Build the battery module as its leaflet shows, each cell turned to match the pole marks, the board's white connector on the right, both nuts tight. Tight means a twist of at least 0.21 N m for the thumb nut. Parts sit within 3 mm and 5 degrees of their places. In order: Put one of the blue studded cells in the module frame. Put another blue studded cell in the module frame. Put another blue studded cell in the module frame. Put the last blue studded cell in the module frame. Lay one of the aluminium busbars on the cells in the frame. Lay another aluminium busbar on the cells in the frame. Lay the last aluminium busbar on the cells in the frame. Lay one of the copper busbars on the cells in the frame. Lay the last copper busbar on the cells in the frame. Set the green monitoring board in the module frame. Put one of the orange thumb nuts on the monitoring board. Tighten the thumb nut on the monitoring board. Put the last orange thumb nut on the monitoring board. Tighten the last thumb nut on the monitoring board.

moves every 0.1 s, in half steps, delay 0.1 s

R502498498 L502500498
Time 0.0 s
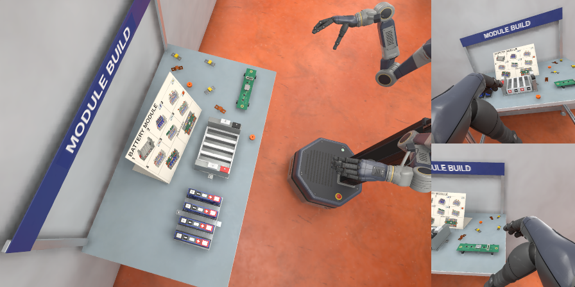C570 R636730456452575456416475549096t515488623i521606624m504606625r487607622l472604602e722755429 L641737316462583542592539507096t515512623i521394624m504394625r487393622l472396602e726750340

B502500501
B507501502
B515502504
B523503507
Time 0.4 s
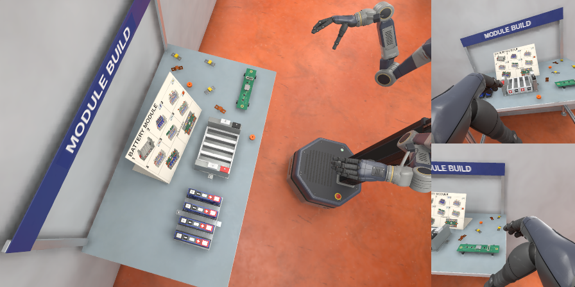C570 R634730455451575455416475548096t515488623i521606624m504606625r487607622l472604602e720755430 L640737316461582541592539507096t515512623i521394624m504394625r487393622l472396602e725750340

B530504509
B536505511
B542506512
B547506514
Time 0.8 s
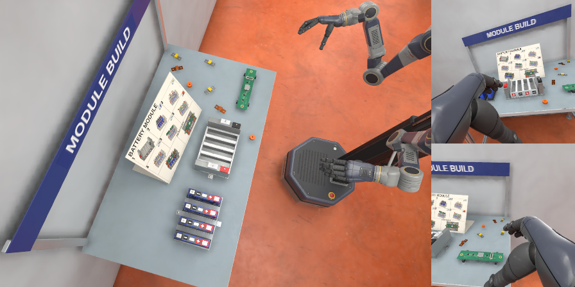C570 R617730454453575454415475546096t515488623i521606624m504606625r487607622l472604602e706755430 L626737314460583540591539510096t515512623i521394624m504394625r487393622l472396602e713750341

B551507515
B554507517
B557508517
B559508518
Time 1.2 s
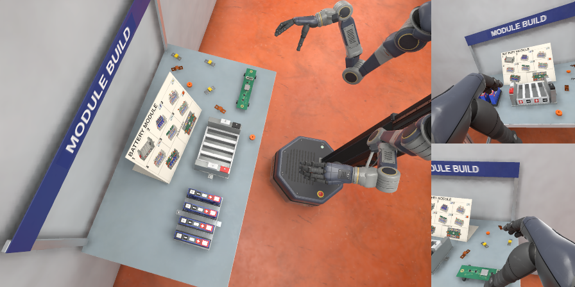C570 R589730450455575452413475542096t515488623i521606624m504606625r487607622l472604602e680755431 L606737311458583538591539514096t515512623i521394624m504394625r487393622l472396602e691750342

B560508518
B560508518
B559508518
B557508517
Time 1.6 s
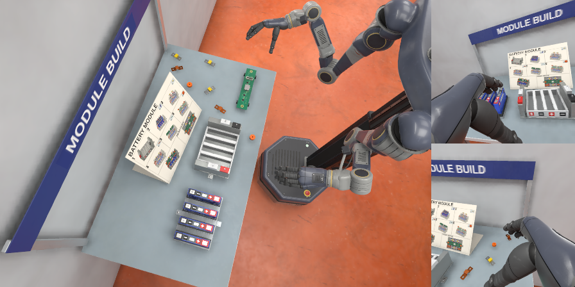C570 R557730444458575449410475537096t515488623i521606624m504606625r487607622l472604602e650755430 L581737306457583536590539519096t515512623i521394624m504394625r487393622l472396602e666750342

B554508516
B550507515
B545506514
B540505512
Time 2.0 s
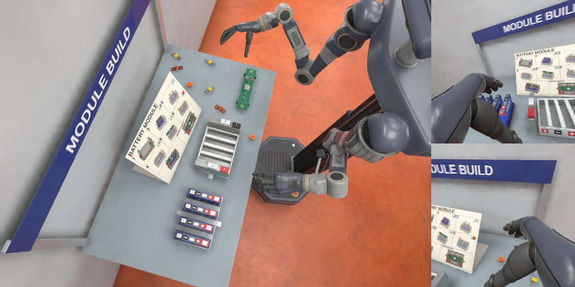C570 R530730437461575447409475532096t515488623i521606624m504606625r487607622l472604602e623755428 L561737301455583534589539523096t515512623i521394624m504394625r487393622l472396602e643750341

B535504510
B528504508
B521503507
B513502504
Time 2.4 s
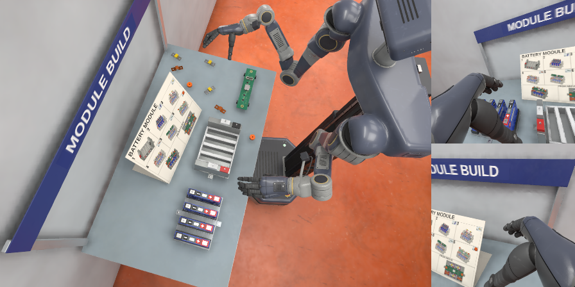C570 R514730433462575446408475530096t515488623i521606624m504606625r487607622l472604602e605755426 L548737297454583532588539526096t515512623i521394624m504394625r487393622l472396602e628750339

B506501502
hold
hold
hold
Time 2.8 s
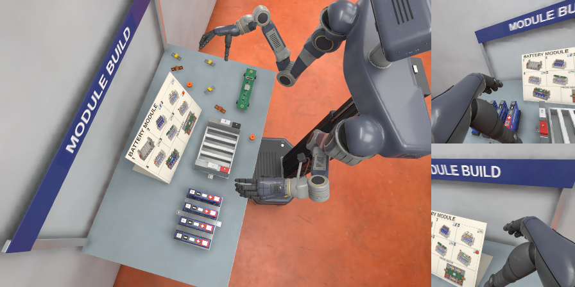C570 R512730432462575446408475529096t515488623i521606624m504606625r487607622l472604602e601755425 L547737296453582532588539527096t515512623i521394624m504394625r487393622l472396602e625750339

L498500500
hold
hold
hold
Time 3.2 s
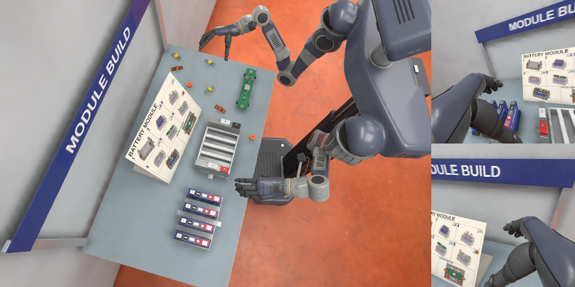C570 R511730432463575446408475529096t515488623i521606624m504606625r487607622l472604602e601755425 L547737296454583532588539527096t515512623i521394624m504394625r487393622l472396602e625750339

hold
hold
hold
R500506498e500506500 L500506500e500508500
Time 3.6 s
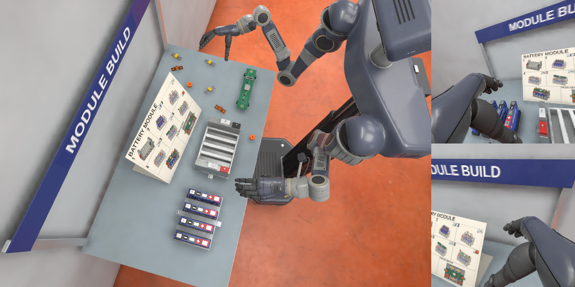C570 R511730432463575446408475529096t515488623i521606624m504606625r487607622l472604602e601755425 L547737296454583532588539527096t515512623i521394624m504394625r487393622l472396602e625750339

R500520498e500522500 L500520500e500522500
R502536498e500536500 L502536498e502534500
R504546501e505542497 L504548499e503538505
R502550500e507542495 L504552501e505538509
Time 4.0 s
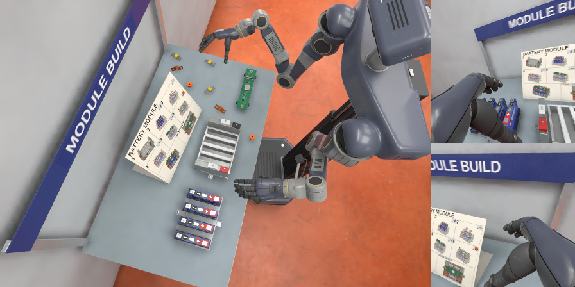C570 R511738432463575446408475529096t515488623i521606624m504606625r487607622l472604602e601761425 L547745296454583532588539527096t515512623i521394624m504394625r487393622l472396602e625756339

R502544498e502542498 L502546500e501540504
R502540498e500542500 L502540498e498542498
R502540500e500540500 L502538498e498542498
R502534498e495540503 L502532498e497544493
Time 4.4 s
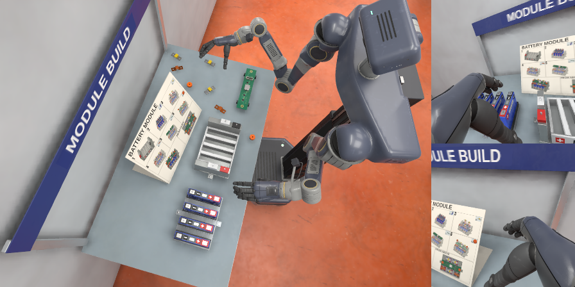C570 R511746432462575446408475529096t515488623i521606624m504606625r487607622l472604602e602769425 L547754296454583532588539527096t515512623i521394624m504394625r487393622l472396602e625763340

R502518498e489532506 L502520498e494540487
hold
hold
hold
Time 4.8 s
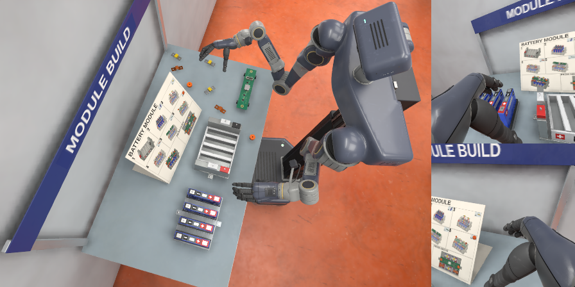C570 R511750432463575446408475529096t515488623i521606624m504606625r487607622l472604602e600775425 L547757296454583532588539527096t515512623i521394624m504394625r487393622l472396602e625771338

hold
L502500500
hold
Li501500500r500508501l500501501
Li502500500m501500500r500538496l502520507
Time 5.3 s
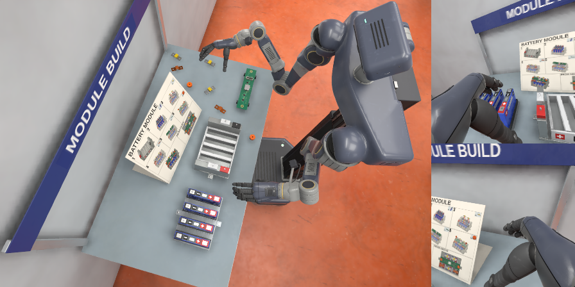C570 R511750432463575446408475529096t515488623i521606624m504606625r487607622l472604602e601775425 L547757297454583532588539527096t515512623i521394624m504394625r487395622l472396602e625770339

Lm502500500r502562471l505552498
Lr503552451l507561471
Li501500500r503524452l505539452
Lr501504474l502512465
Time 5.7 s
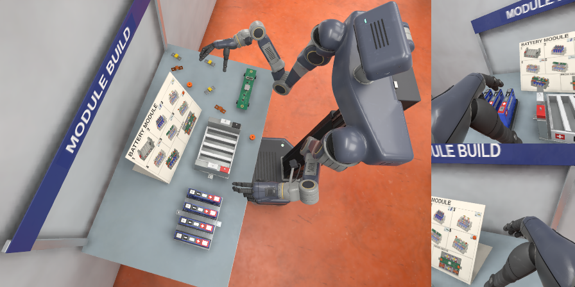C570 R511750432463575446408475529096t515488623i521606624m504606625r487607622l472604602e601775425 L547757297454583532588539527096t515512623i523394624m506394625r490459583l478458587e625770339

Ll500499484
Lr500500498
L498500498498504498500t500492501i500511501m500508500l500499497
L492504497495512495500t500488501i500515501m500512500
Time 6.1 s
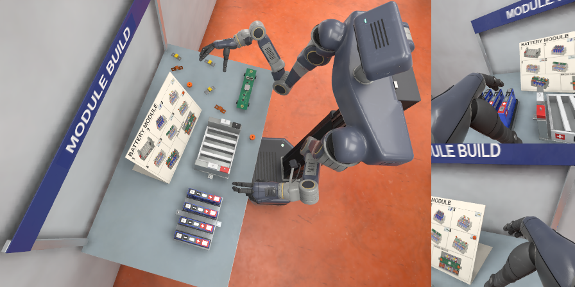C570 R511750432463575446408475529096t515488623i521606624m504606625r487607622l472604602e601775425 L547757296454583532588539526096t515512623i524395625m506394625r490460567l478461561e625770339

L483508495489526492500t500487501i500513500m500512500
L469514493482538489500t500488500i500511500m500512500
L461518492474550488500t500487500i500512500m500512500
L457518491467556489500t500488500i500512500m500512500
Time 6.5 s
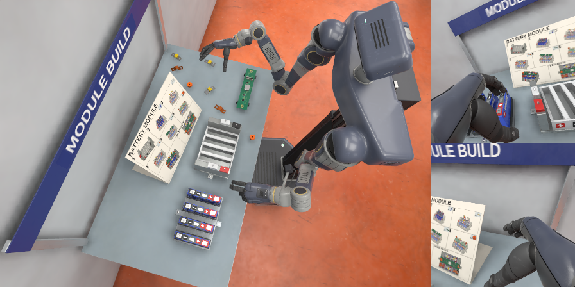C570 R511750432463575446408475529096t515488623i521606624m504606625r487607622l472604602e601775425 L542760296467589532594534501068t515495624i524414625m506411625r490460566l478461560e619775324

L455520493465560492500t500488500i500511500m500512500
L454520495466560496500t500490500i500505500m500510500
L456520495465560502500t500498500i500503500m500505500
L458520495465560506500t500498500m500503500
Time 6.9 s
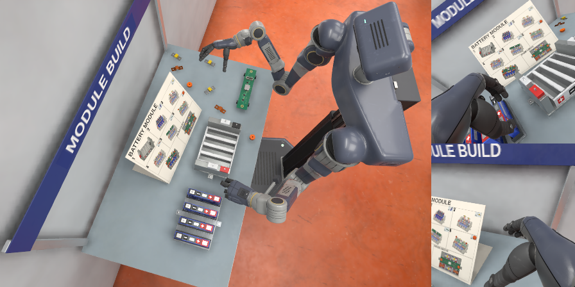C570 R511750431463575446408475529096t515488623i521606624m504606625r487607622l472604602e601775425 L532765293484597518584523451041t515481624i524426625m506425625r490460566l478461560e604775303

L460522495466560509500t500498500i500503500r500500499
L460522495467560513500t501488498i499507499m500506498r500500497l501500498
L461522494468560519500t500497500i500502500m500502500r500500499l501500500
L461522492472560524500t500502500i500498500m501499500r500500501
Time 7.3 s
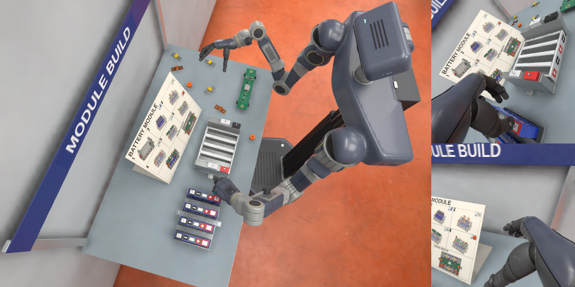C570 R511750431463575446408475529096t515488623i521606624m504606625r487607622l472604602e601775425 L522770292480598500551510414030t516475624i523431625m506430624r490460565l479461559e595772293

L461524492475560526500
L463524492477560529500e484486471
L465522490481558529500
L467522489485552528500
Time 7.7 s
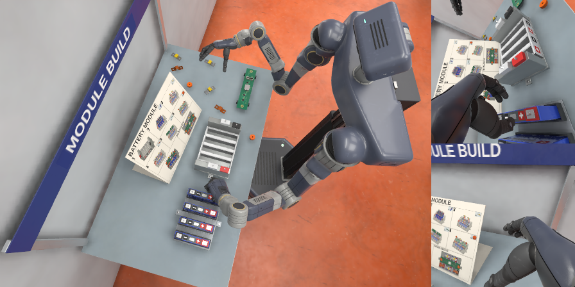C570 R511750431463575446408475529096t515488623i521606624m504606625r487607622l472604602e601775425 L512776290460592496506498400037t515479624i523428625m507427625r490460566l479461560e590769287

L473518492490542525500
L483510495495530519500
L492504499498518512500
L498500500
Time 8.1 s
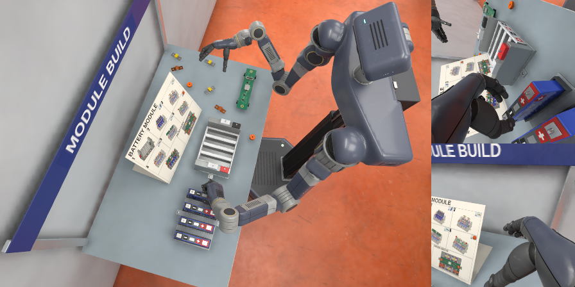C570 R511750431463575446408475529096t515488623i521606624m504606625r487607622l472604602e601775425 L506779288446584504479491403037t515479624i523428625m507427625r490460566l479461560e588766283

hold
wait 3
L504498501
hold
hold
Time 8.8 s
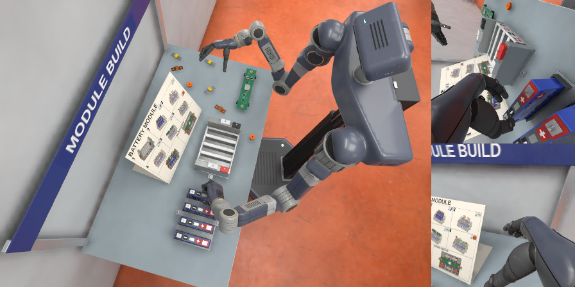C570 R511750431463575446408475529096t515488623i521606624m504606625r487607622l472604602e601775425 L506779288445583505477490403037t515479624i523428625m507427625r490460566l479461560e587766283

hold
L502512500
L500528500
L500538500
L502540500498502500500
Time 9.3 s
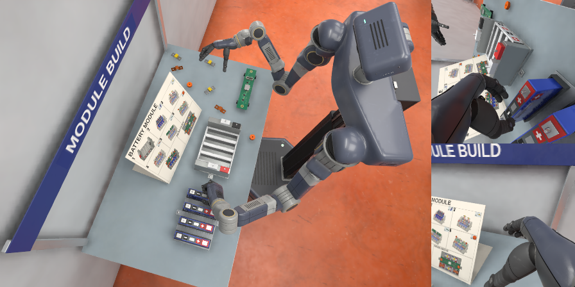C570 R511750431463575446408475529096t515488623i521606624m504606625r487607622l472604602e601775425 L506782288445583505477490403037t515479624i523428625m507427625r490460566l479461560e588767284

L502530498
L502516500500500500500
L502508500
hold
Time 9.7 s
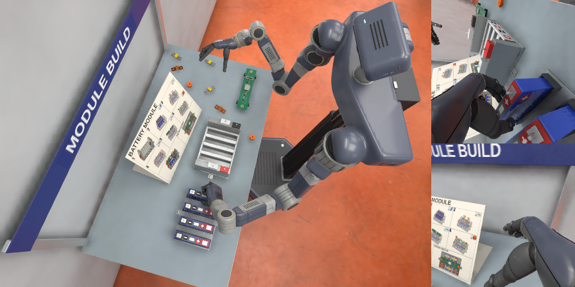C570 R511750431463575446408475529096t515488623i521606624m504606625r487607622l472604602e601775425 L506789288445584505477490403037t515479624i523428625m507427625r490460566l479461560e590768285

L502498500
hold
Lt500496500i500504500m500504500
Lt500495500
Li500505500m500504500
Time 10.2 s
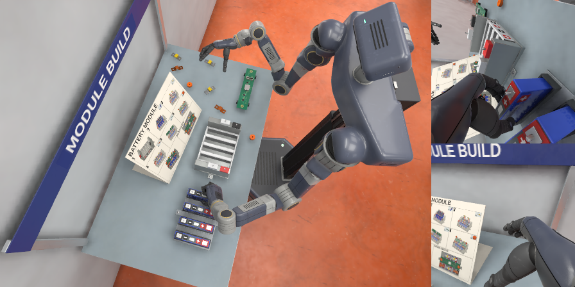C570 R511750431463575446408475529096t515488623i521606624m504606625r487607622l472604602e601775425 L506789288445584505477490403031t515476624i523431625m507430625r490460566l479461560e590768285

Lt500496500i500505500m500504500
Lt500497500i500505500m500504500
Lt500497500i500499500m500504500
Lt499500500i500502500m499500500
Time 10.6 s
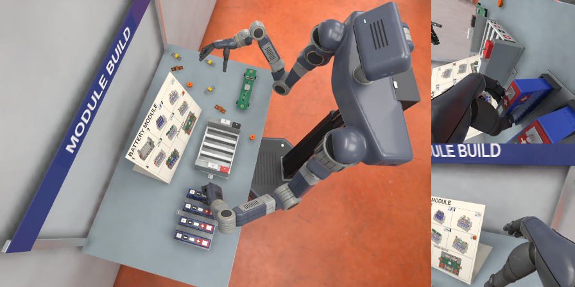C570 R511750431463575446408475529096t515488623i521606624m504606625r487607622l472604602e601775425 L506789288445584505477490403026t515473624i524433626m506433625r490460566l479461560e590768285

Lt501489497i499507498m499505498r500500498l500500499
Lt502479493i499513496m499510496r500500497l500500497
Lt503472490i498516495m500514495r500500497
Lr500500497l501500497
Li498516495m499513495r500500497
Lr500500497l500500498
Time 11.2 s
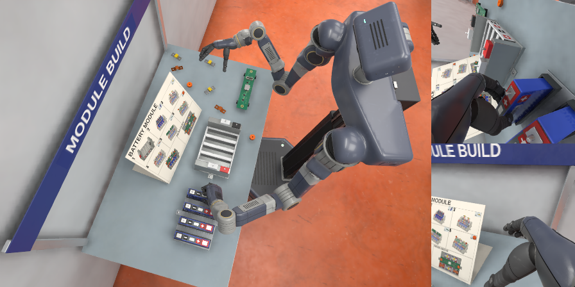C570 R511750431463575446408475529096t515488623i521606624m504606625r487607622l472604602e601775425 L506789288445584505477490403022t515471624i524434625m507435625r490460562l479460556e590768285

Lr500500497l500500498
hold
Lr500499497l500499498
L502490500
L502478500
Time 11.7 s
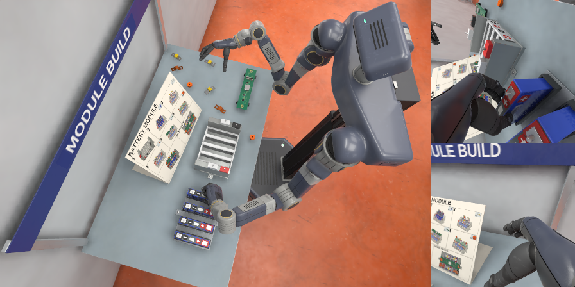C570 R511750431463575446408475529096t515488623i521606624m504606625r487607622l472604602e601775425 L506789288445584505477490403022t515471624i524434625m506435625r491460558l479460553e590768285

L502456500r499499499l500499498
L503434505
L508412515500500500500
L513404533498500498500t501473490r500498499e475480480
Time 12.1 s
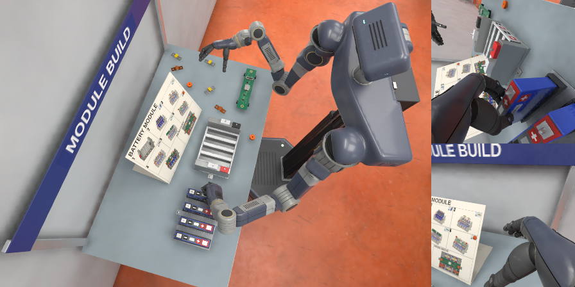C570 R511750431463575446408475529096t515488623i521606624m504606625r487607622l472604602e601775425 L506779288446584505477490403022t516471624i524434625m506435625r490459557l478459551e586766283

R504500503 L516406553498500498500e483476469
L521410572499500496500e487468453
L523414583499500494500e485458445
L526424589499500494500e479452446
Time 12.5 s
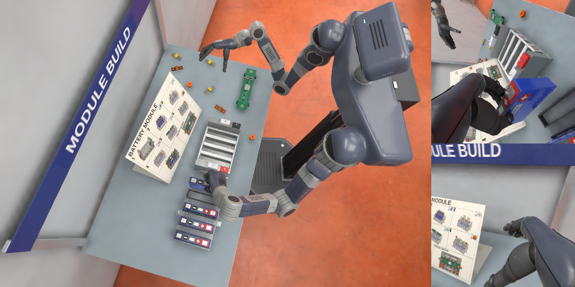C570 R511750431463575446408475529096t515488623i521606624m504606625r487607622l472604602e601775425 L508762299447585504477490403022t516471624i524435625m506435625r490457556l478459551e584761277

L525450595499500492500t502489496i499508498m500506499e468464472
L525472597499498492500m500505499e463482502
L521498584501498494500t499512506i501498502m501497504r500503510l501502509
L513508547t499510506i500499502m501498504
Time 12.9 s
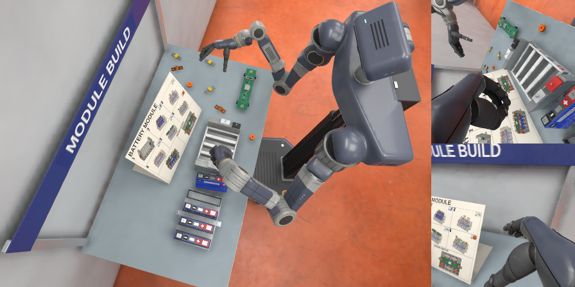C570 R511750431463575446408475529096t515488623i521606624m504606625r487607622l472604602e601775425 L514749322452588502477489403000t516452619i523445623m505447622r490457556l478459551e576754272

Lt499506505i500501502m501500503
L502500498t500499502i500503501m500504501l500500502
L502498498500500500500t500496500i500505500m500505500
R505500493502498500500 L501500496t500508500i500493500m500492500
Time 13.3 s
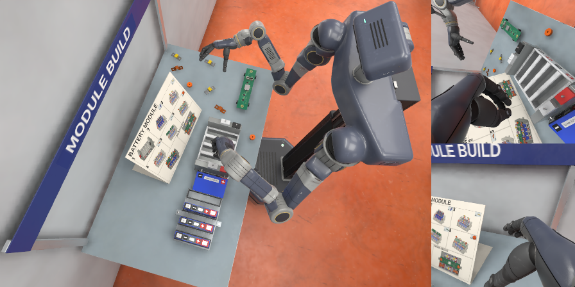C570 R511750431463575446408475529096t515488623i521606624m504606625r487607622l472604602e601775425 L515751326453588502477490403000t515460625i524445626m506446626r490460566l479461560e576754273

R511502482506496499500 L500504490498500502500t500518500i500483500m500485500
R523504461514490498500 L500508478493500505500t500519500i500483500m500481500
R537508437525484498500 L498512461489502508500i500488500m500487500
R548510417531480499500 L496516449486502510500
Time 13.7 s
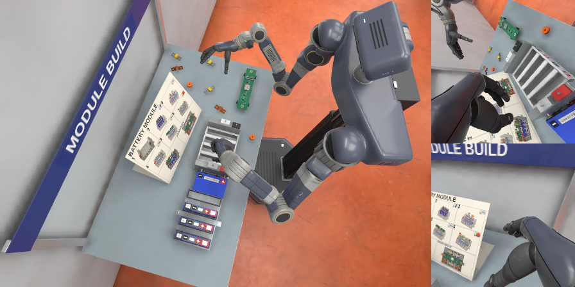C570 R513751427465579449406474524096t515488623i521606624m504606625r487607622l472604602e603775424 L515752323452587500477487403026t515474625i524432626m506434626r490460566l479461560e577755272

R556512404535476500500 L496518440484500510500
R559516398538474502500 L496520440484502510500
R559516398537474506500 L493524442484502512500
R559516398537474508500 L494528448486500510500
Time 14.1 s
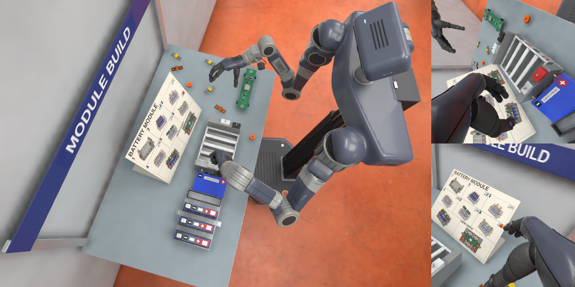C570 R527755404473591469405470497096t515488623i521606624m504606625r487607622l472604602e616776418 L513756308444582490477473406037t515479625i524427626m507427626r490460566l479461560e584756269

R561516399537474510500 L496536461489500508500
R559516398535476512500 L498544475493502507500
R555518398534476514500 L500548490
R549520397536474518500 L502544498498500500500
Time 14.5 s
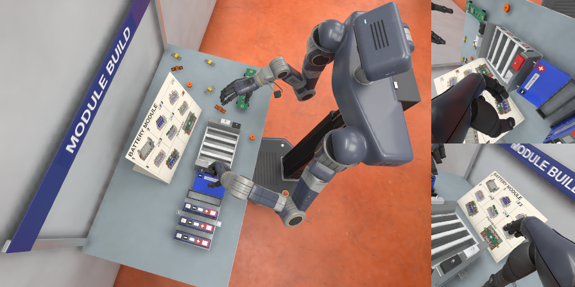C570 R538758385470594487409467473096t515488623i521606624m504606625r487607622l472604602e626775419 L511764301440578485479466409037t515479625i524427626m507427626r490460566l479461560e590760270

R540524395535472522500 L502532500
R528528393535472524500 L502518500
R518530389532472528500 L502506502
R514532389532472530500
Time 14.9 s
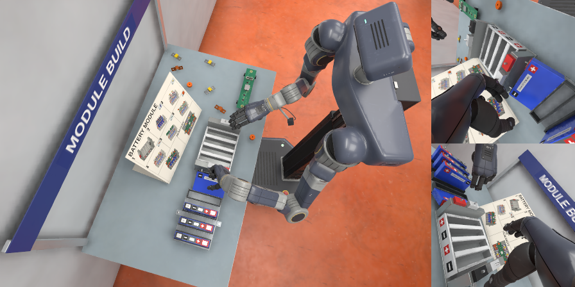C570 R546763362456590505423465446096t515488623i521606624m504606625r487607622l472604602e623775423 L511771300440578484478465409037t515479625i524427626m507427626r490460566l479461560e594763274

R514532389529470531500
R514532391525470534500
R514534391522470536500
R514536391520470538500
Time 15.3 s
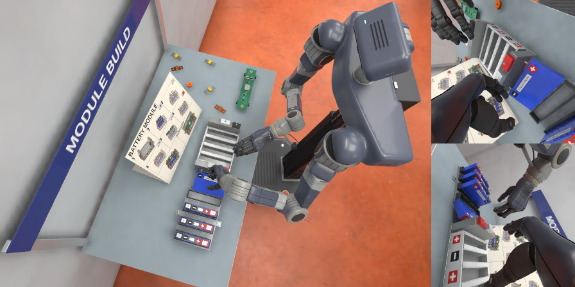C570 R548771334431571511450464421096t515488623i521606624m504606625r487607622l472604602e605776418 L511772300440578484478465409037t515479625i524427626m507427626r490460566l479461560e594763274

R512536392518470539500
R509538398514472537500e438484459
R505538408511474534500
R496540424507478530500
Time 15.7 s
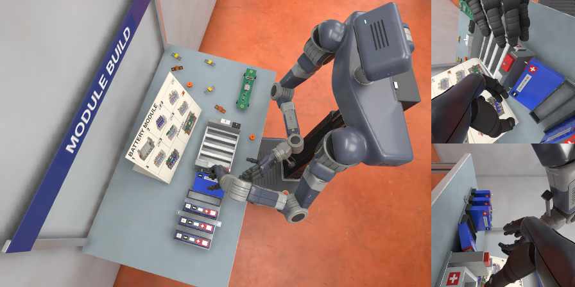C570 R550777312413550504475465410096t515488623i521606624m504606625r487607622l472604602e595774411 L511772300440578484478465409037t515479625i524427626m507427626r490460566l479461560e594763274

R489546445504482523500
R480550462501486516500
R474550475500490512500
R473548481500492510500
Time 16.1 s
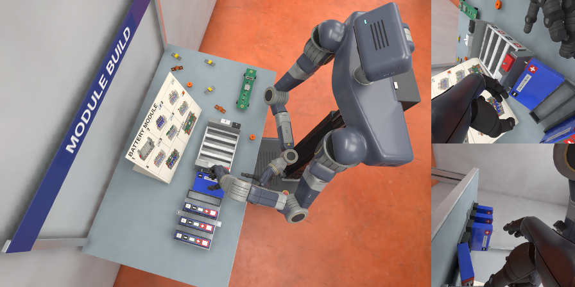C570 R547787298406532494495466406096t515488623i521606624m504606625r487607622l472604602e587770404 L511772300440578484478465409037t515479625i524427626m507427626r490460566l479461560e594763274

R476546484501494508500
R480536487501494508500
R487524490
R495514495500498502500
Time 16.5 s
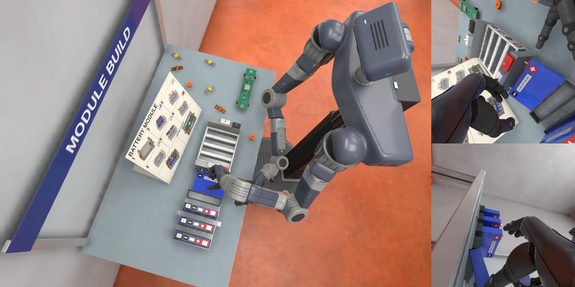C570 R541797293404524489503467406096t515488623i521606624m504606625r487607622l472604602e583767399 L511772300440578484478465409037t515479625i524427626m507427626r490460566l479461560e594763274

hold
hold
R500498502
hold
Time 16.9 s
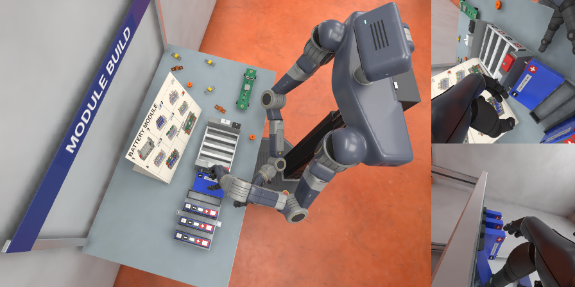C570 R540798293404524488503467406096t515488623i521606624m504606625r487607622l472604602e583767398 L511772300440578484478465409037t515479625i524427626m507427626r490460566l479461560e594763274

R498500502
R493506503
R487514506
R483518505
